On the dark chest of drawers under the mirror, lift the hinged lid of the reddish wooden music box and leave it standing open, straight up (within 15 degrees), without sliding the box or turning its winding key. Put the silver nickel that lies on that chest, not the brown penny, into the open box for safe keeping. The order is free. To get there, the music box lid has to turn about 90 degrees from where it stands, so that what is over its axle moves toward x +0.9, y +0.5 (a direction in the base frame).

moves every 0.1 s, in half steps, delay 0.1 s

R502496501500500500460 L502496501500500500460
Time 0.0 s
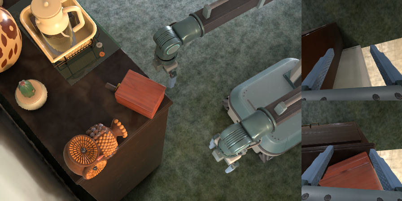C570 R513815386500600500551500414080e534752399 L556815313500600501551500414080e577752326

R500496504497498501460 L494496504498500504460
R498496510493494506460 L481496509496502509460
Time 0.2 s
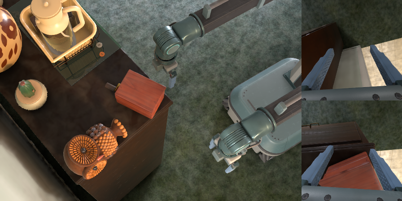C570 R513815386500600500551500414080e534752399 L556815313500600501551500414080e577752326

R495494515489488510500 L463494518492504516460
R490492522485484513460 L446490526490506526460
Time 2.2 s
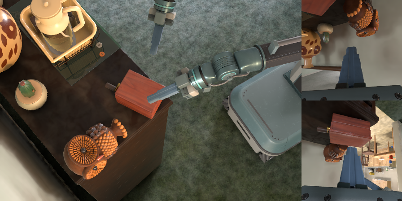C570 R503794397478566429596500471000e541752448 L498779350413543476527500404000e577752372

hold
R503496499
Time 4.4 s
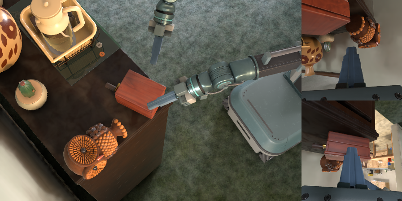C570 R503813397479567429596500472000e541771448 L499799351413543476527500404000e577771373

R502514501e501522503 Le502522501
R504500502
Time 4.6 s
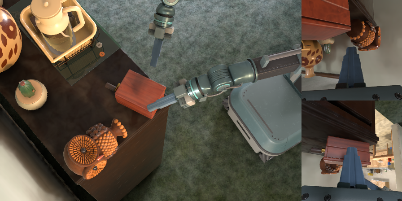C570 R503817397479566428596500472000e541776448 L499802351413543476527500404000e578776373

L504494500
hold
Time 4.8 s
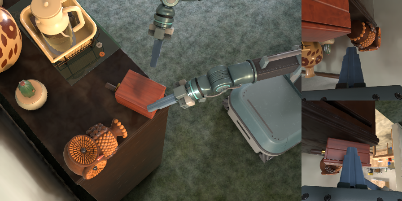C570 R503818397479566428596500472000e541776448 L499803351412542476527500404000e578776373

hold
L499506497500500496500
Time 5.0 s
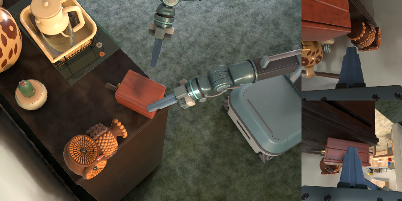C570 R503818397479566428596500472000e541776448 L499803351412542476527500404000e578776373

R504496497 L495516496502500492500
R505498485 L492522494503500488500
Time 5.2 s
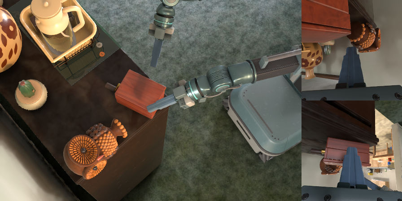C570 R503818397479566428596500472000e541776448 L498804350413544476527500404000e577776373

R507500470502500501500 L494524495504500486500
R509500462503502499500 L495524496504500486500
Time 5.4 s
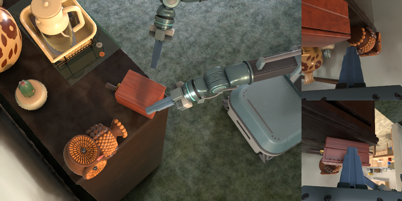C570 R504818395479566428596500472000e541776447 L497807350416548476527500404000e575776372

R508500460503502499500 L499522497504500486500
R503500455503500499500 L502518501503500488500
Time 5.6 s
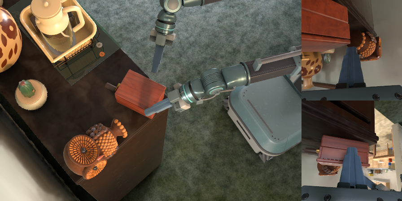C570 R504819390479567429596500471000e542776443 L496810349418553477527500404000e572776371

R496498456 L502512501502500490500
R492494465499500502500 L502512501502500492500
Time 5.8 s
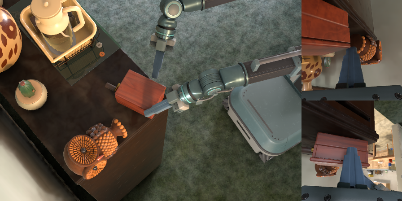C570 R504819385479567429596500471000e542776439 L496812349420556478527500404000e571776370

R490490478496500503500 L501512498502500492500
R493488488493500501500 L501512498
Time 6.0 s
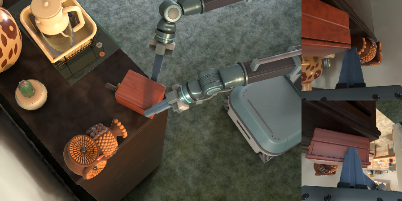C570 R503818382478567429596500471000e540776435 L497812350421557478527500404000e570776370

R494488493493500501500
R495488496492500503500
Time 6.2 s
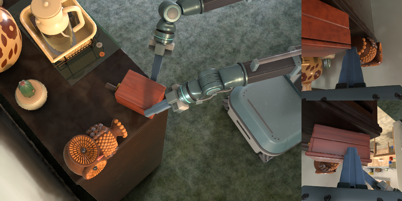C570 R503817381478565427596500471000e540776435 L497812350421558478527500404000e569776370

R497484496492500503500
R497480496489500504500
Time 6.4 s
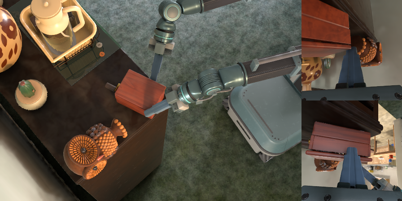C570 R503815381477562425596500471000e540776436 L496812350421557478527500404000e569776370

R496476494487500505500
R495470491485500504500
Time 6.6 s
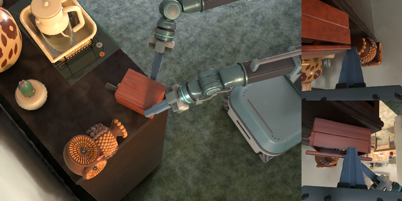C570 R503813381477559423596501471000e540776437 L496812349421557478527501404000e569776370

R494466489482500505500
R492464485482500505500
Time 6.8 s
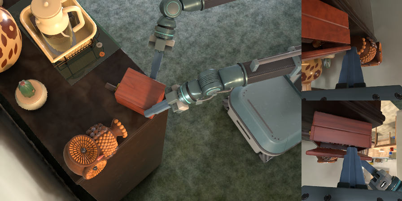C570 R502810380476554419596500471000e541776438 L496812349421557478527500404000e569776370

R491462482482500505500
R491466482484500506500
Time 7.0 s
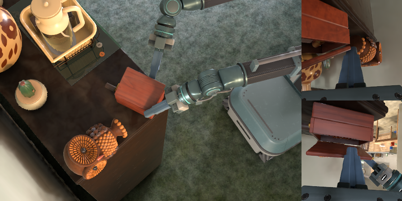C570 R502806379475548416596500471000e541776439 L496812349421557478527500404000e569776370

R492474483488500503500
R494484489493500501500
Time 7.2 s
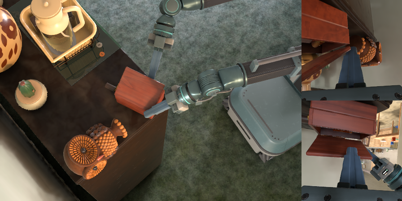C570 R501803377474542413596500471000e540776439 L496812349421557478527500404000e569776370

hold
hold
